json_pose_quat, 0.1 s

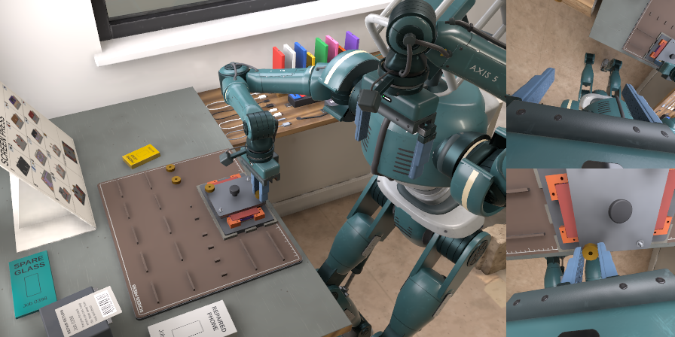R 344 -196 65, 0 0 -100, -5 -100 0, 24. L 347 177 436, 0 0 -100, 0 -100 0, 110. Base. Camera 879 600 936, -42 -65 -64, -83 55 -2
{"right": {"position": [0.344, -0.196, 0.065], "rotation": [0.002, 1.000, -0.025, 0.000], "gripper": 0.024}, "left": {"position": [0.347, 0.177, 0.436], "rotation": [0.000, 1.000, 0.001, 0.000], "gripper": 0.110}, "base": [0.000, 0.000, 0.000]}

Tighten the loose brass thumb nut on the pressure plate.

{"right": {"rotation": [0.002, 0.962, -0.274, -0.001], "gripper": 0.021}, "left": {"position": [0.348, 0.177, 0.436]}}
